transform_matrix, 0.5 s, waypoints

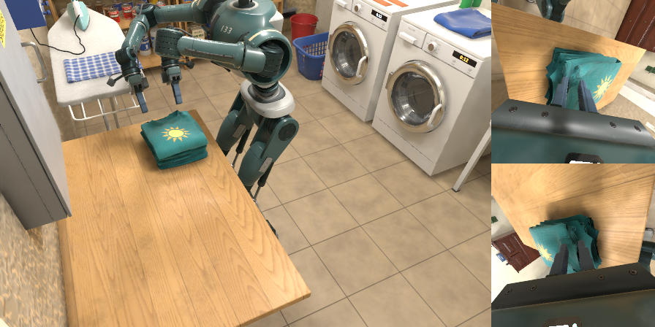R 434 -29 114, -5 64 -77, -1 -77 -64, 20. L 300 -24 119, 5 61 -79, 1 79 61, 20. Base. Camera 571 1220 928, -30 -67 -68, -91 41 0
right matrix: 0.999 -0.008 -0.047 0.434 0.024 -0.766 0.642 -0.029 -0.041 -0.642 -0.765 0.114; gripper: 0.020
left matrix: -0.999 0.006 0.050 0.300 0.035 0.792 0.610 -0.024 -0.036 0.611 -0.791 0.119; gripper: 0.020
base: 0.000 0.000 0.000

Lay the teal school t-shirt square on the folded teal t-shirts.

right matrix: 0.996 -0.005 -0.089 0.427 0.063 -0.667 0.742 -0.016 -0.063 -0.745 -0.664 0.094
left matrix: -0.996 0.010 0.094 0.311 0.065 0.792 0.607 -0.007 -0.069 0.611 -0.789 0.109; gripper: 0.023
